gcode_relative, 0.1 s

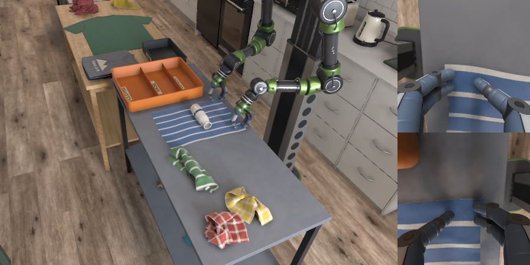R 357 -119 21, 0 0 -100, -100 -2 0, 27, tips 0 -23 146, 12 21 146, -12 22 146. L 355 141 22, 0 0 -100, 100 2 0, 28, tips 0 23 145, 12 -22 146, -12 -22 146. Base. Camera 1146 1202 1083, -35 -67 -65, -91 42 5

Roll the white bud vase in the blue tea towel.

T1 G91 G1 X0.1 Y0.0 Z-1.2 A0.0 B0.0 C0.0 S27.6
T2 G91 G1 X0.3 Y-0.1 Z-1.1 A0.0 B0.0 C0.0 S28.2
